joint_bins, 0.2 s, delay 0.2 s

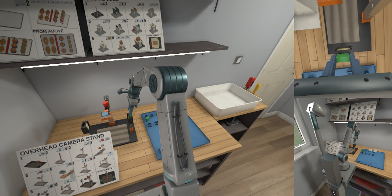R joints 9 31 13 92 9 57 -91, 602 63 238, 1 25 -97, 100 -3 0, 32. Torso joints 608. Base. Camera 7 124 775, 77 -24 -59, -30 -96 0

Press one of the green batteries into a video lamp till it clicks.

128 129 128 128 128 127 128 1 128 128 128 128
